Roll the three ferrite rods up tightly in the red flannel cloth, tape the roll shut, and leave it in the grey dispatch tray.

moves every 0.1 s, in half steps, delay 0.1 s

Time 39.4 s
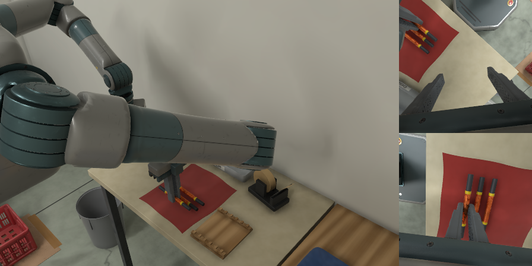C536 R463725470500600500572500569012e515628410 L429697504500600500400500494094e375590556

R502526498500502500510 L539576430500500500473e579570460
R500516498500502500507 L542578426500496500500e574578455
R500504498 L538570426500490498500e552594453
R499480496 L530552438500478498500e528588460
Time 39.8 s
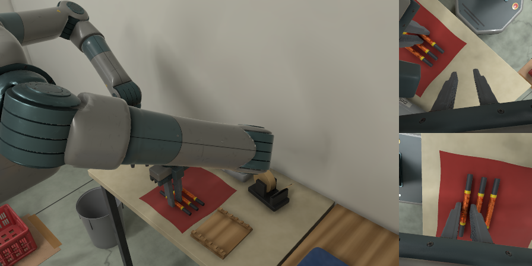C536 R463729470500600500573500568019e514630410 L435710493500600499400500494036e387602550

R499458494500500500506 L521534455500468498500e512572470
R503448474 L516522466500460498500e498564475
R507454450500500500507 L516518468500456500500e490568476
R511476429 L516516468500456500500e485578471
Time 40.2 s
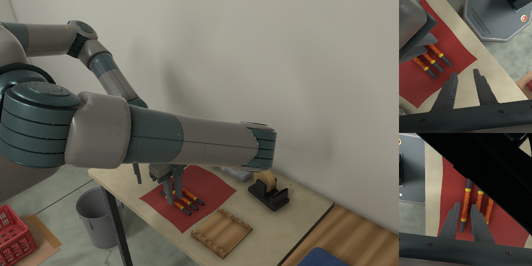C536 R463724469500600500573500568025e516627409 L440717485500600500403500478036e391615544

R513494421500500500504 L516514466502456500500e482580468
R511506429 L516514466502458498500e473592460
R507506442 L516512466500458498500e453618445
R503504464 L516512468500458498500e435644421
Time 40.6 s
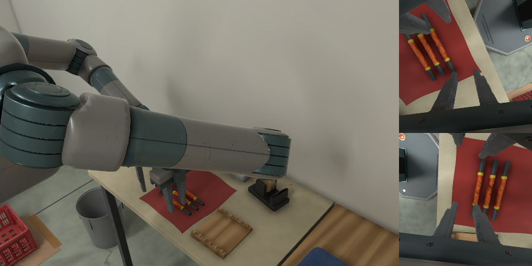C536 R466722456500600500573500568036e521626399 L443720479500600500412500453036e388629539

L513512472500458498500e431650402
L506510481502468500500e450610419
Le474558452
hold
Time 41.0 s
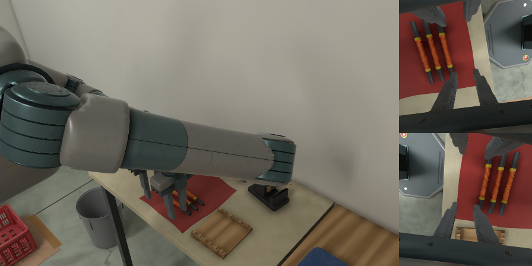C536 R466723452500600500573500568036e522626395 L446722474500600499426499433036e378652524

hold
hold
hold
hold
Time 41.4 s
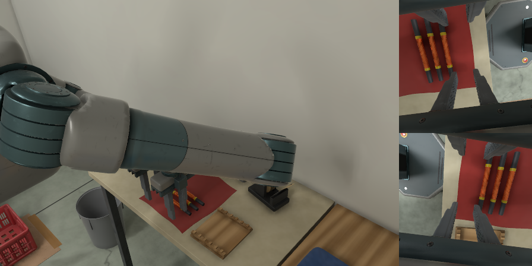C536 R466723452500600500573500568036e522626396 L446723474500600500427500431036e377655522

L498498498
L496496497
hold
hold
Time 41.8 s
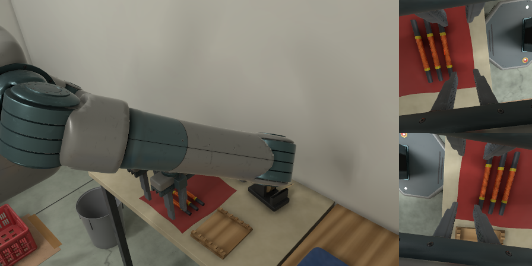C536 R466723452500600500573500568036e522626396 L446723474500600500427500431036e377655522

L498498498
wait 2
R500520500 L500520500
R500538500500498500500 L500540500
R500548500 L500550500
